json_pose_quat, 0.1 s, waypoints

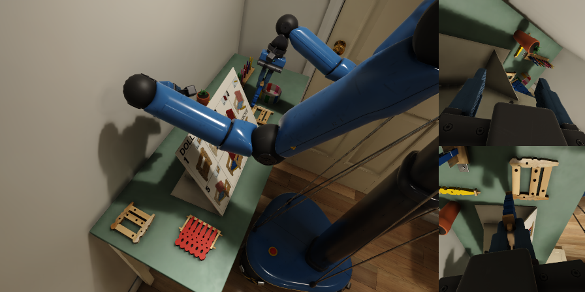R 478 -96 166, 5 31 -95, -91 -37 -17, 12. L 579 266 242, 17 -65 -74, 49 -60 63, 74. Base. Camera 151 667 784, 34 -52 -79, -79 -61 6
{"right": {"position": [0.478, -0.096, 0.166], "rotation": [0.147, -0.825, 0.541, 0.064], "gripper": 0.012}, "left": {"position": [0.579, 0.266, 0.242], "rotation": [0.358, 0.895, 0.268, -0.014], "gripper": 0.074}, "base": [0.000, 0.000, 0.000]}

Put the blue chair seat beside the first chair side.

{"right": {"position": [0.444, -0.090, 0.137], "rotation": [0.016, -0.788, 0.615, 0.010], "gripper": 0.000}, "left": {"position": [0.553, 0.344, 0.212], "rotation": [0.298, 0.911, 0.286, 0.002]}}
